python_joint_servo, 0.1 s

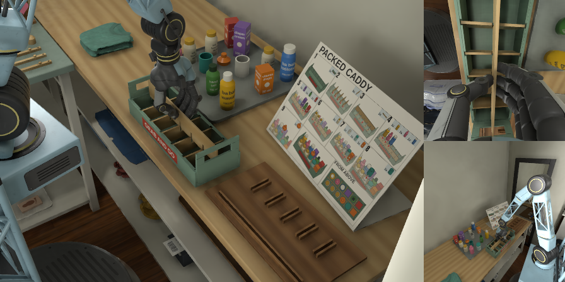R joints 29 16 17 139 -13 21 11, 488 -101 899, 9 -2 -100, 97 -20 10, 0, tips 0 -12 175, 30 10 178, 0 11 177, -30 11 178. Torso joints 462. Base. Camera -223 -967 1778, 52 53 -67, 72 -70 0
arm.servo_j([0.513, 0.282, 0.305, 2.426, -0.235, 0.359, 0.196])
arm.gripper.move(0.000)
arm.move_thumb(0.000, -0.012, 0.175)
arm.move_index(0.030, 0.010, 0.178)
arm.move_middle(0.000, 0.011, 0.177)
arm.move_ring(-0.030, 0.011, 0.178)
torso.move(0.462)
base.move(0.000, 0.000, 0.000)

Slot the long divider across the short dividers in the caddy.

arm.servo_j([0.503, 0.292, 0.295, 2.429, -0.246, 0.344, 0.206])
arm.move_thumb(0.000, 0.009, 0.165)
arm.move_index(0.030, -0.006, 0.170)
arm.move_middle(0.000, 0.000, 0.173)
arm.move_ring(-0.030, -0.002, 0.172)
